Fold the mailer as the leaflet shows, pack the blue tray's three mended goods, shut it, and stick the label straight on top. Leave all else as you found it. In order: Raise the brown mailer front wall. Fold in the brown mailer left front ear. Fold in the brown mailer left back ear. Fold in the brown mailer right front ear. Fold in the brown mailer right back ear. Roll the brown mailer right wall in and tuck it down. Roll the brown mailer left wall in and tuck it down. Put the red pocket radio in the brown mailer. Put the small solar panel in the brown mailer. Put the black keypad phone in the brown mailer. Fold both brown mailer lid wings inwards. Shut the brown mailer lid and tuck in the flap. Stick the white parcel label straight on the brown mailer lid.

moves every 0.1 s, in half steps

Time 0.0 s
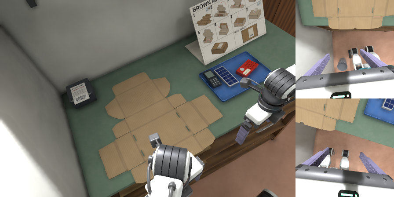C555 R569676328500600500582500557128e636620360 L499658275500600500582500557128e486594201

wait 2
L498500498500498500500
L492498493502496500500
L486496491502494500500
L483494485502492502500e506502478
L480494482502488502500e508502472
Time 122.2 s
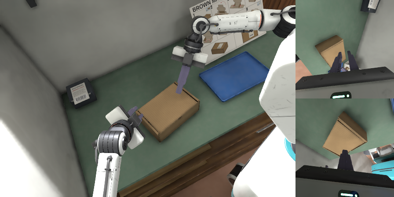C555 R507670372468582452592516465000e604620400 L464660346506567574448439560024e461625222

R493500516522470499500 L389506534512492526500
R493498516520470500500 L391506535512492526500e495502515
R493498518520468498500 L391506535511492524500e494500522
R493500518522468497500 L389506536511492524500e493508524
R493500516522470497500 L389506534511492524500e492510530
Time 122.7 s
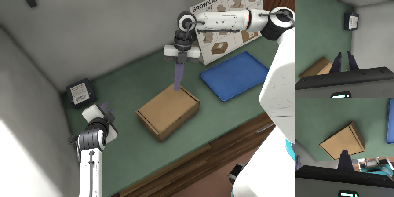C555 R505670376483591462598518498000e592617395 L434662356486559580460423550024e459627228

R493498516522470497500 L390504533512492526500e492510532
R493500518522468497500 L391506535512490526500e492514539
R493500516522468497500 L391510537511490524500e493514544
R493500516520470498500 L396518538511492524500
R493500518520470498500 L412542539511492524500
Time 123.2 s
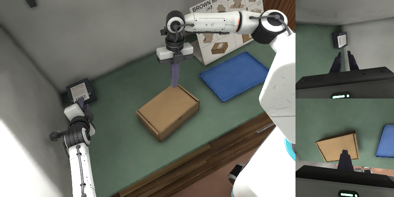C555 R503669380493597476595514527000e582614389 L407664365470547583475412540024e457631240

R493500518522468497500 L433564541511492522500
R493498516522468497500 L457574538508494517500
R493498516520470500500 L476572530504496509500
R495498515520472498500 L489546517
R495500513518474498500
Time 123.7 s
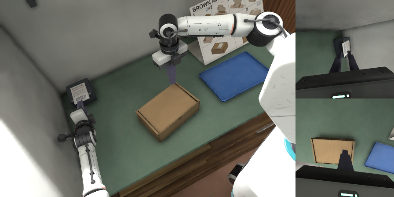C555 R501669385500600496582502558000e576611383 L397681374462538584484407534024e457642251

R496500509512482499500
R499500504506492499500
R500500500502498500500
hold
hold
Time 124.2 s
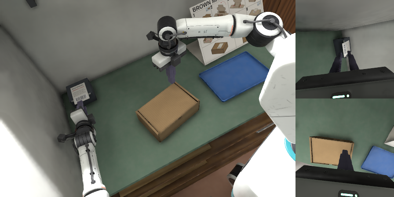C555 R501669386500600500578500563000e575611382 L397681374461538584484407534024e457642251

hold
L493518516514500507500
L486532530527498513500e505538532
L482532539527498513500e511536553
L480518543520500510500e516526566
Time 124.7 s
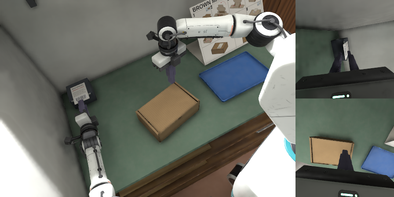C555 R501669386500600500578500562000e575611382 L394686380459520589491402518024e458647258

L484512542e519512570
L485504534
L490498519
hold
hold
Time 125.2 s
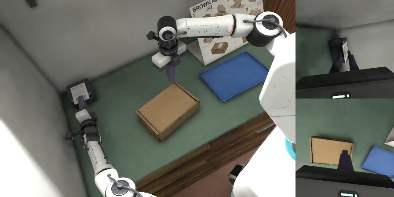C555 R501669386500600500578500563000e575610382 L391687386459518589493402516024e461648270

L498500500500500500476
L500500500
hold
hold
hold
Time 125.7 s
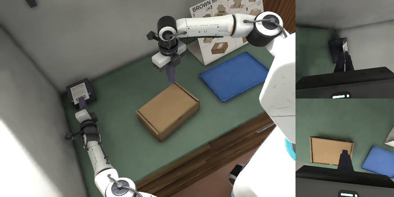C555 R501669386500600500578500563000e575610382 L391687386459517590493402516002e461648270

hold
hold
hold
L504464491
L508424482
L514424481
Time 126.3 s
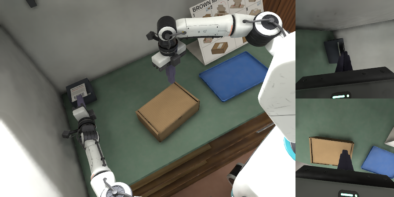C555 R501669386500600500578500562000e575611382 L392678385459518589493402516000e459644264

R500498500 L521460494
L523480501e498540472
L518478498e502552473
L515474493e503544477
L515474493e503530483
